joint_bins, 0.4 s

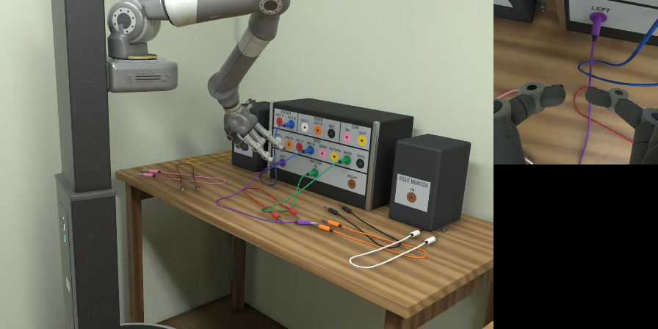R joints 43 73 44 137 37 -56 31, 497 88 140, 49 18 -85, 34 -94 0, 23, tips 0 -24 158, 30 123 158, 0 22 160, -30 118 163. Torso joints 985. Camera -419 -1528 599, 47 84 -27, 88 -48 3

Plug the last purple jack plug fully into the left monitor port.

128 122 128 146 149 110 145 37 128 128 128 128 128 128 128 128 128 128 126 129 128
